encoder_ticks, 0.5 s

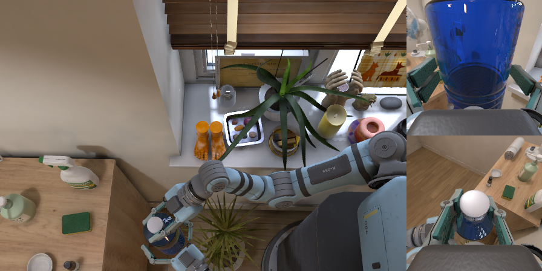R joints 55 -12 84 15 -89 -20, 628 -37 1241, 68 46 -57, 56 -83 0, 38. L joints 35 -13 55 79 -37 -89, 630 -50 1112, 71 -70 0, -70 -71 0, 120. Torso joints 487. Camera 444 123 2316, 5 -36 -93, -100 -3 -5
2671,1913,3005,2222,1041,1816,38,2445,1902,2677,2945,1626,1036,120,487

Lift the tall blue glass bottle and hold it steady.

2671,1913,3016,2223,1030,1819,29,2456,1898,2660,2944,1633,1030,120,487
